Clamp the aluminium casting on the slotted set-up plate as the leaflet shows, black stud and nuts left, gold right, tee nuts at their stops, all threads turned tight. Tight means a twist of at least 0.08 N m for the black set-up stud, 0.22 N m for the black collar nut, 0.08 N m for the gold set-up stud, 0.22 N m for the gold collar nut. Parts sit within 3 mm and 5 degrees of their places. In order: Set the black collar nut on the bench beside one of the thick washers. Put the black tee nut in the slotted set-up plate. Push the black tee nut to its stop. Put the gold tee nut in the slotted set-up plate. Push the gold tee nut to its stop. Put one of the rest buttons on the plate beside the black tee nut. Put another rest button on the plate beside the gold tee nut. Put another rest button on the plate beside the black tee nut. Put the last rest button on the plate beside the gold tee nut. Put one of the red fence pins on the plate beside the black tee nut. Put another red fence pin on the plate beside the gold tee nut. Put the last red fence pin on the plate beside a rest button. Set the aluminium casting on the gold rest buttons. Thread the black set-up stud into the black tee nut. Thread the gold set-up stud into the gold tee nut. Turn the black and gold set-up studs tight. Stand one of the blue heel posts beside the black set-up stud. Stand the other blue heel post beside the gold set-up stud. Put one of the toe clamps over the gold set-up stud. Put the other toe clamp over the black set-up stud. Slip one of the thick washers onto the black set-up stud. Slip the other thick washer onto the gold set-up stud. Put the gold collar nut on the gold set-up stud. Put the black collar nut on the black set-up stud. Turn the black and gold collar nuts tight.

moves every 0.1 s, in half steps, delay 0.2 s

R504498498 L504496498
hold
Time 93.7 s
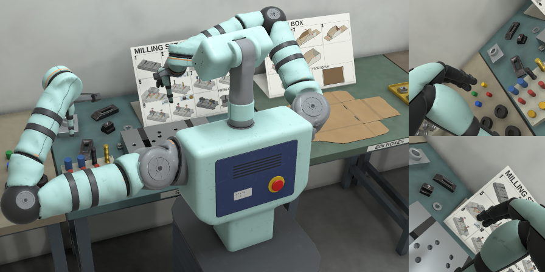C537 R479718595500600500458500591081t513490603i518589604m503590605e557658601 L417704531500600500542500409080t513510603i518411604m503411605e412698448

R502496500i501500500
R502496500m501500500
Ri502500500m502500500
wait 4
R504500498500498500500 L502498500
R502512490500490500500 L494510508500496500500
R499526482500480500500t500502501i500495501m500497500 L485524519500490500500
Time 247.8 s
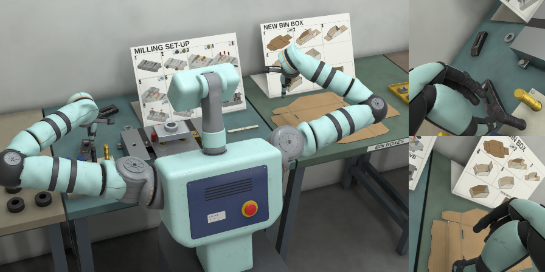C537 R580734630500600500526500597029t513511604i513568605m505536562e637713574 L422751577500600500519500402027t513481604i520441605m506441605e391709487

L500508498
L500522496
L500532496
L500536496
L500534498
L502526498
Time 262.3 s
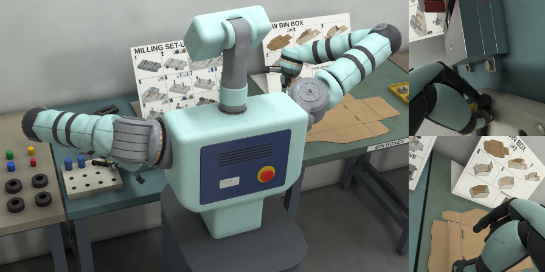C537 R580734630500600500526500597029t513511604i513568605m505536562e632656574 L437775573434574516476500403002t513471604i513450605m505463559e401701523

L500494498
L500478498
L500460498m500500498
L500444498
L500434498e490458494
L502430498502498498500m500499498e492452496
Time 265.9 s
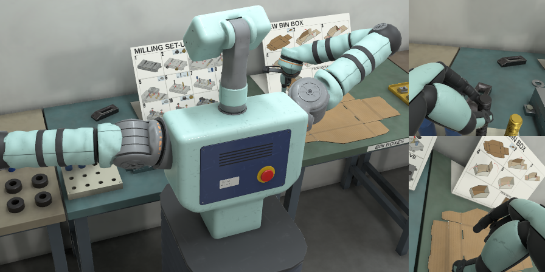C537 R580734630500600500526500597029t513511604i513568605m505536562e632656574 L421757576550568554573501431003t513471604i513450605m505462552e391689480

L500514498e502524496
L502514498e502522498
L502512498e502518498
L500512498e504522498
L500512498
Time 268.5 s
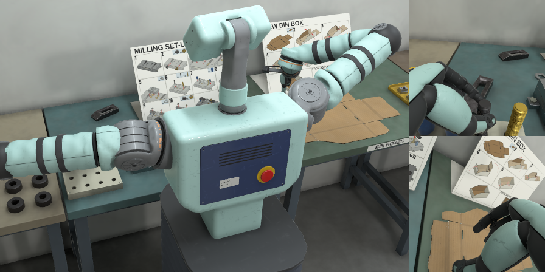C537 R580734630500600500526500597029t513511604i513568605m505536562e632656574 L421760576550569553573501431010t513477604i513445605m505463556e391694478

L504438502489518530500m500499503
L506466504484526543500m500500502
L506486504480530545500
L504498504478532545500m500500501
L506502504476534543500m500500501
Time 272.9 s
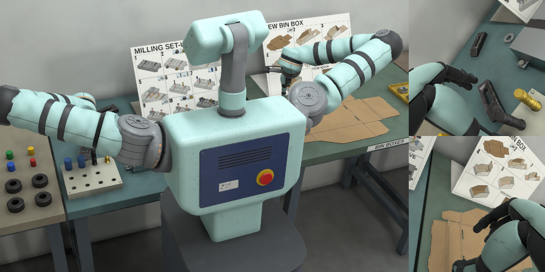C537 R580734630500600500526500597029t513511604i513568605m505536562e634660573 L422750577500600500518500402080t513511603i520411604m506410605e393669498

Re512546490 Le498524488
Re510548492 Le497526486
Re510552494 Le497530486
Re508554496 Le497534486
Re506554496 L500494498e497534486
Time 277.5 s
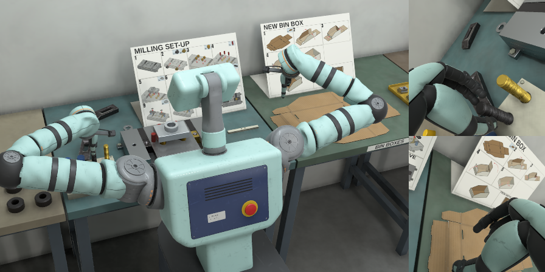C537 R580734630500600500526500597029t513511604i513568605m505536562e637713574 L422762576500600500519500402026t513480605i520441605m505441605e390710488

Lm500504500
Lt500496500i500504500m500504500
Lt500497500i500504500m500504500
Li500504500m500504500
Lt500497500i500504500m500504500
Lt500497500i500504500m500505500
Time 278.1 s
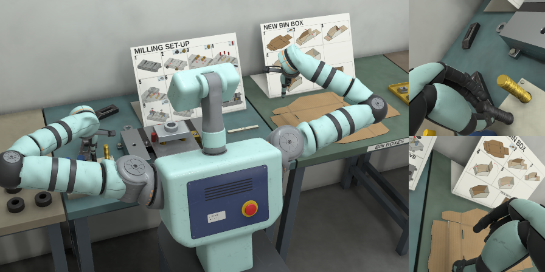C537 R580734630500600500526500597029t513511604i513568605m505536562e637713574 L422762576500600500519500402014t513474604i520446605m505446605e390710488

Lt500501500i500505500m500505500
Lt500499500i500501500m500501500
Lt500493498i499501499m500501499
Lt501487496i499502499m500503498
Lt501485495i499505498m499505497
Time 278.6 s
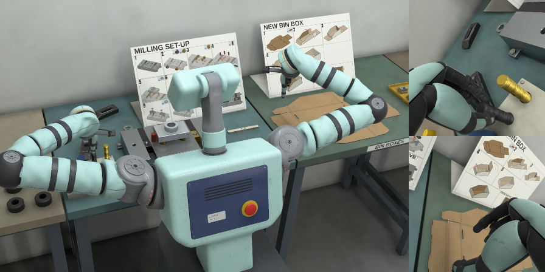C537 R580734630500600500526500597029t513511604i513568605m505536562e637713574 L422762576500600500519500402010t513474605i520451606m506451606e390710488

Lt501487496i499506498m499506497
Li499507498m499507497
Lt501490497i499506498m500506498
Lt501492498i499504499m500505498
L502496498
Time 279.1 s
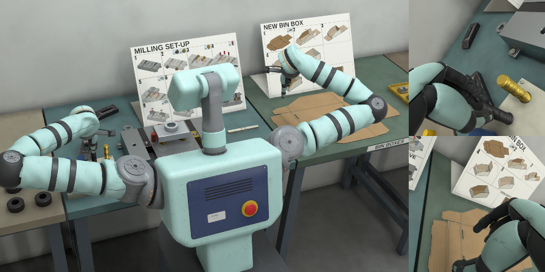C537 R580734630500600500526500597029t513511604i513568605m505536562e637713574 L422762576500600500519500402007t513471604i520451605m505450605e390710488

L500482498
L500462498
L500436498
L502418504
L507420522500492500500t500489497i499506498
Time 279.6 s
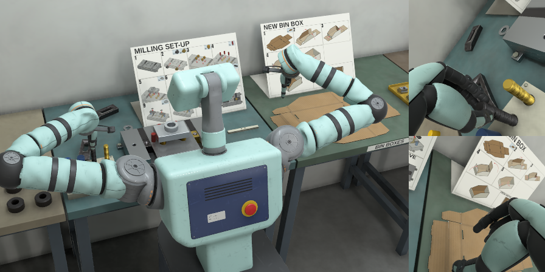C537 R580734630500600500526500597029t513511604i513568605m505536562e637713574 L421757576500600500519499402008t513471604i520450605m505450605e391710487

L514434542500486502500t500488496m500506497
L526464559500478502500e499464590
L543490564502468500500m500507497e510458606
L562502552502462500500t501488496e520456611
L577506537500462500500e534452613
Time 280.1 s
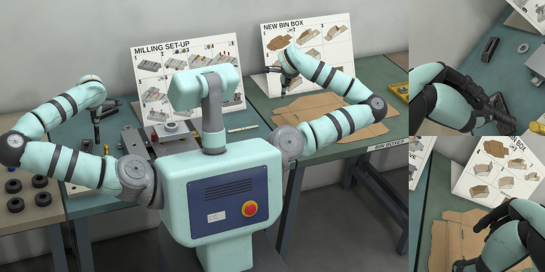C537 R580734630500600500526500597029t513511604i513568605m505536562e637713574 L427741589500600499535499406007t513471604i520451605m505450605e391701506

L585506525502462500500
L587506517502462500500
L587504515502462500500
L582504511500464500500
L562502506500472500500
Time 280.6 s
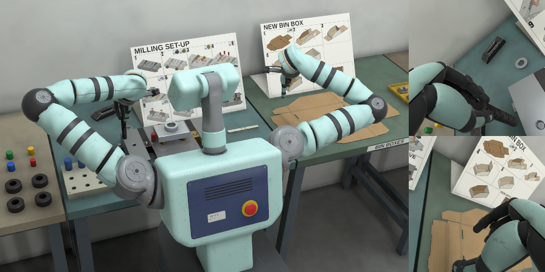C537 R580734630500600500526500597029t513511604i513568605m505536562e637713574 L447744596499600500563500423008t513471604i520451605m505450605e401690529

L540500502502482498500
L520498499502490498500
L506496498
hold
L500498498
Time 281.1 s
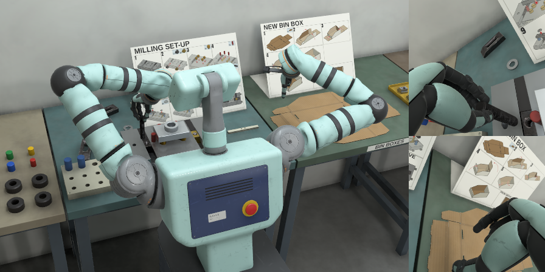C537 R580734630500600500526500597029t513511604i513568605m505536562e637713574 L460745598499600500577500437007t513471604i520451605m505450605e417680543

hold
L500496498
L500498498
L504506500
L510516500502500498500
L512520502
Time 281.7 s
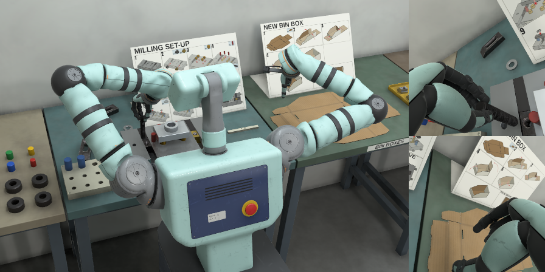C537 R580734630500600500526500597029t513511604i513568605m505536562e637713574 L460745598500600500577500436008t513471604i520451605m505450605e418680543

L510518502502500498500
L504514500
L500512498500502498500
L498504498500520500500
L498500496500544500500
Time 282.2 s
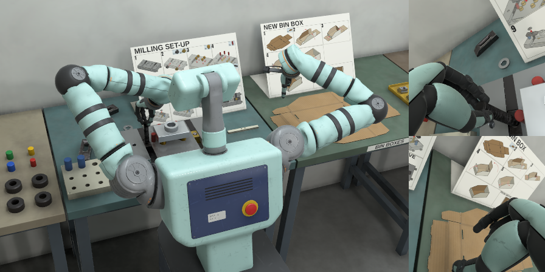C537 R580734630500600500526500597029t513511604i513568605m505536562e637713574 L463750599501600501577500437008t513471604i520451605m505450605e419682547

L498500498500570498500
L496500500500590498500
L496500498502598500500
L498500498502600500500
L498500498500600500500
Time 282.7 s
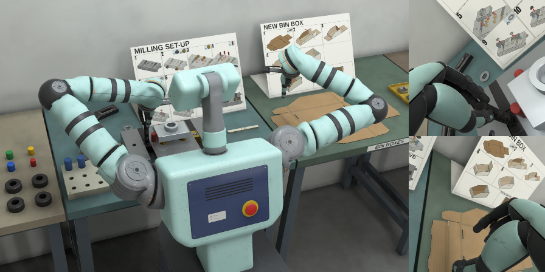C537 R580734630500600500526500597029t513511604i513568605m505536562e637713574 L463751599502600500538499408007t513471604i520451605m505450605e406693542

L498500500500602498500
L498500500502602498500
L498500502502600498500
L500500502500600498500
L502500500500598498500
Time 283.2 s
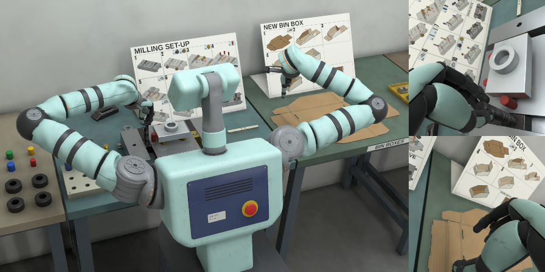C537 R580734630500600500526500597029t513511604i513568605m505536562e637713574 L463751599501600498447499415007t513471604i520451605m505451605e393709532

L502500498500580498500
L502500498500558500500
L502500498500532500500
L502500498500512500500
L500500498t498487496m500504498
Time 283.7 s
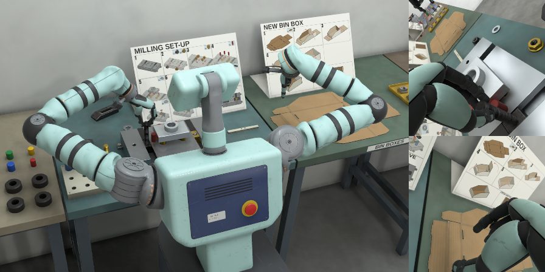C537 R580734630500600500526500597029t513511604i513568605m505536562e637713574 L462751599500600498403500476007t514471605i520451605m505451605e394718541

hold
L500496498
hold
hold
hold
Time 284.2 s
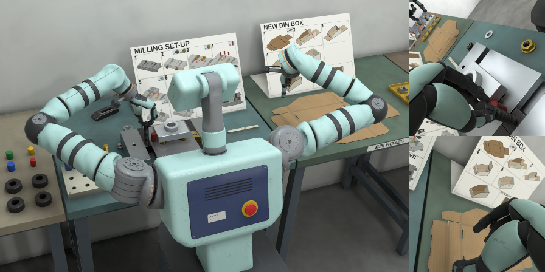C537 R580734630500600500526500597029t513511604i513568605m505536562e637713574 L463751599500600498402500481008t513471605i520451605m505451605e395718542

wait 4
Lt499488496
Lt499494498i500503499m500502499
Lt500501500i500499500m500499500
hold
Lt500501500i500498500m500498500
Lt500502500i500498500m500498500
Lt500503500i500497500m500496500
Lt500508500i500493500m500493500
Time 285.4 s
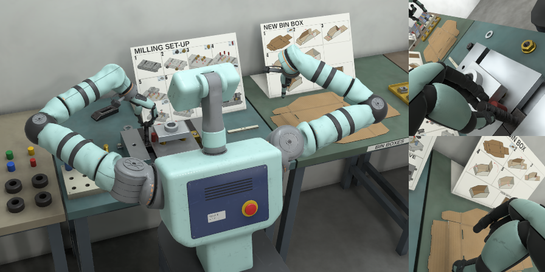C537 R580734630500600500526500597029t513511604i513568605m505536562e637713574 L463751599500600498402500481012t513474605i520449606m506449605e395718542

Lt500506500
hold
Lt500501500
Lm500499500
hold
L500488498
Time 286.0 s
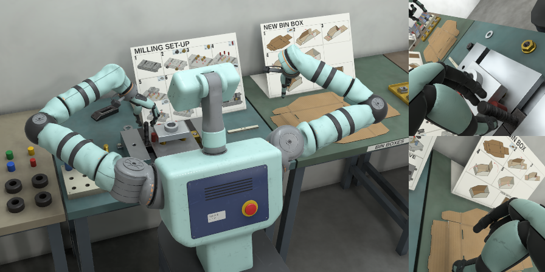C537 R580734630500600500526500597029t513511604i513568605m505536562e637713574 L463751599500600498402500481026t513480605i520442606m506442605e395718542

L500472498
L490460492500492500500
L473456483500478500500
L457472470500466500500
L442496462502456502500
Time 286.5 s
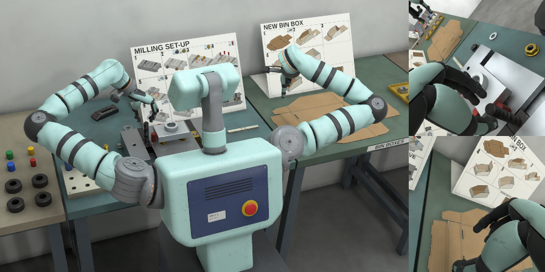C537 R580734630500600500526500597029t513511604i513568605m505536562e637713574 L461745599500600498403500477026t513480605i520441606m506441605e395716541

L432514457502448502500
L428520453500442500500
L426520453500440500500
L426520453500440502500
L440516460500452502500
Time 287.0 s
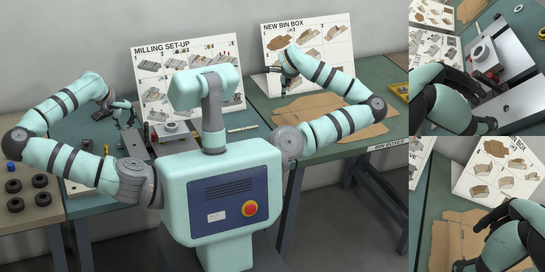C537 R580734630500600500526500597029t513511604i513568605m505536562e637713574 L444747588500600499424500435026t513480605i520441606m506441605e388712516

L459510474500468500500
L477504485500480500500
L490500492
L496498498500498502500
hold
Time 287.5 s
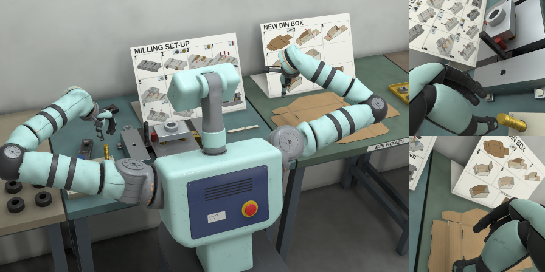C537 R580734630500600500526500597029t513511604i513568605m505536562e637713574 L432750580500600500450500413026t513480605i520441606m506441605e389710494

hold
L502500496
L502510496
L500520496500500498500
L500532496
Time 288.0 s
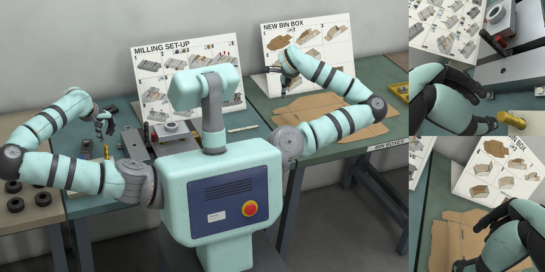C537 R580734630500600500526500597029t513511604i513568605m505536562e637713574 L432752580500600500451500413026t513480605i520441606m506441605e389710494

L500538496
L500534498
L500526498
L500514498
hold
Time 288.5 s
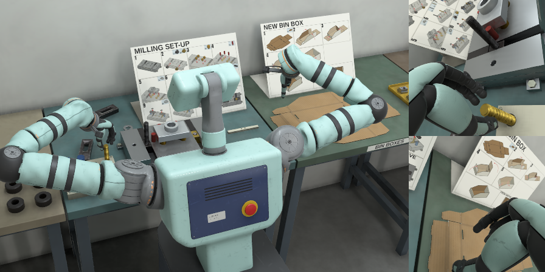C537 R580734630500600500526500597029t513511604i513568605m505536562e637713574 L431760580501600500451500413026t513480605i520441606m506441605e389711494

hold
Lt500496500i500504500m500503500
Lt500493500i500506500m500505500
Li500506500
Lt499494500i500506500m500505500
Lt499494500i500506500m500505500
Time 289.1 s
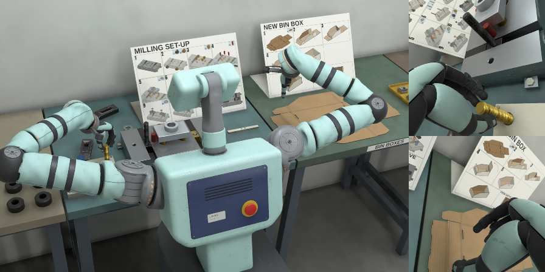C537 R580734630500600500526500597029t513511604i513568605m505536562e637713574 L431762580500600500451500413018t513476605i520446606m506445605e389711494

Lt500494500i500506500m500505500
Lt500499500i500507500m500505500
Lt501494498i499503499m500502499
Lt501488496i498504498m499503498
Lt502482494i498505497m499505497
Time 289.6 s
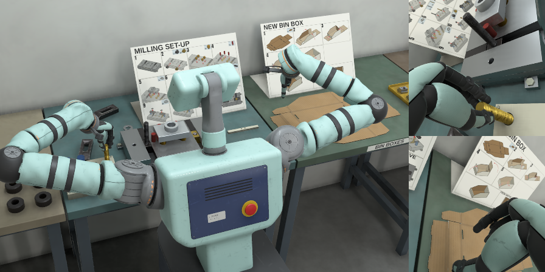C537 R580734630500600500526500597029t513511604i513568605m505536562e637713574 L431762580500600500451500413009t512473606i521453607m506450606e389711494

Lt502484494
Lt501490497i499505498m500504498
Lt501491497m500505498
hold
hold
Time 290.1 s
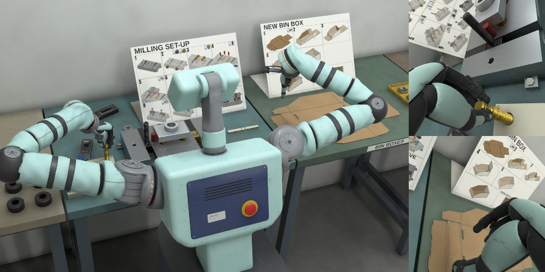C537 R580734630500600500526500597029t513511604i513568605m505536562e637713574 L431762580500600500451500413007t513470604i520451606m505449605e389711494

L502480498
L502458498
L510434500500496500500
L524416503500488500500
L548422510500478500500t501489496i499506498m500506497
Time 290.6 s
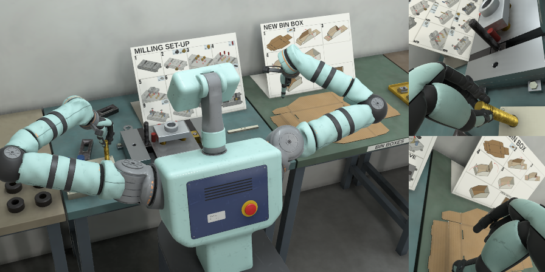C537 R580734630500600500526500597029t513511604i513568605m505536562e637713574 L432756580500600500451500413007t513470605i520451606m505449605e389711494

L575440517500468500500t501487496e499484574
L589456521500460500500t501487495i498507497m500507497e506476598
L597466520500456500500e514472616
L599472520502454498500e535460625
L599474522502454498500i499506498
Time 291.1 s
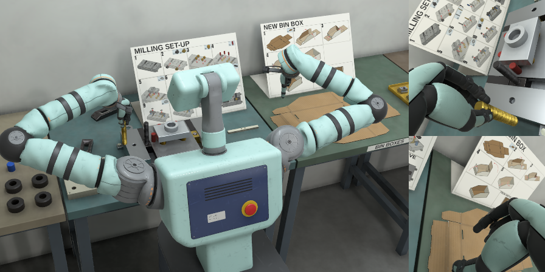C537 R580734630500600500526500597029t513511604i513568605m505536562e637713574 L449740584499600499477499403007t512470604i520452605m505449605e389707508

L599474522500454498500
L597474524500454498500
L595474530502454498500
L593472534502454498500
L588472545502454500500
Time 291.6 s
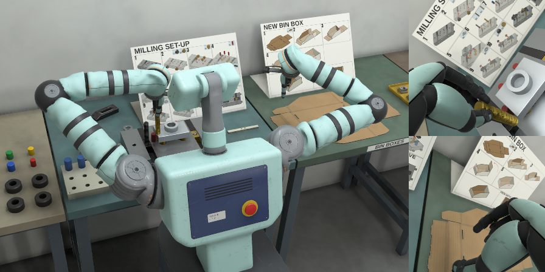C537 R580734630500600500526500597029t513511604i513568605m505536562e637713574 L476734592500600499520499402007t512470604i520452605m505449605e407690540

L580476553502456500500
L567490565502458498500
L551508572502464496500
L532544553502476496500
L515572529502486498500
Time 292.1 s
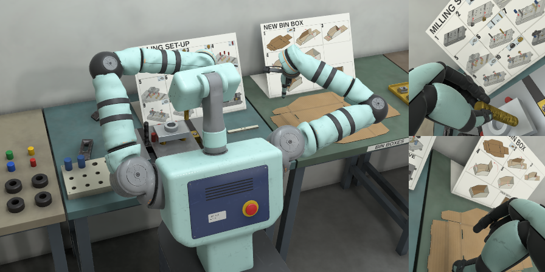C537 R580734630500600500526500597029t513511604i513568605m505536562e637713574 L497729607499600500558500418007t512470604i520452605m505449605e441675554

L504566510e511536536
L500542500
R500496496 L500520496500500498500
L500508496
hold
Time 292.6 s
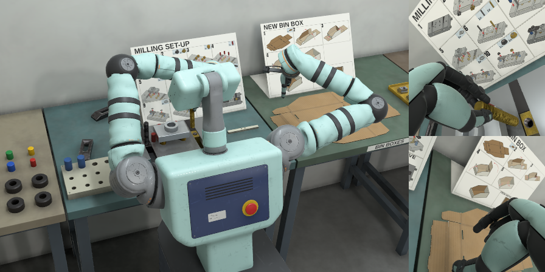C537 R580734630500600500526500597029t513511604i513568605m505536562e637713574 L501744614500600500565500424007t512470604i520452605m505449605e451681563

hold
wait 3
L498496496
hold
L498496496
hold
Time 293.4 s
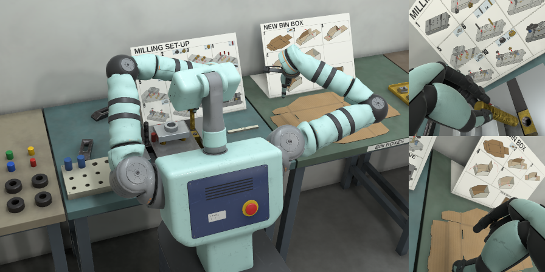C537 R580734630500600500526500597029t513511604i513568605m505536562e637713574 L501745614500600500565500424007t512470604i520452605m505449605e450682564

hold
L504506500
L510516504
L510520504502500500500
L508520502
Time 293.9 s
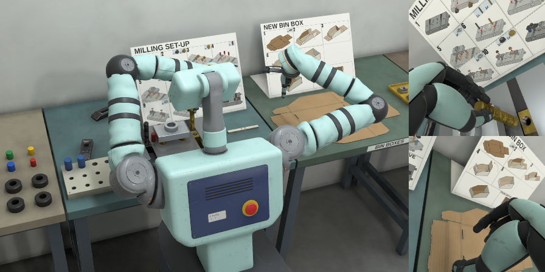C537 R580734630500600500526500597029t513511604i513568605m505536562e637713574 L501746614500600500565500424007t512470604i520452605m505449605e451682564

L504518498
L500510498500504500500
L498504498500524500500
L496500498500550500500
L496500498500580500500
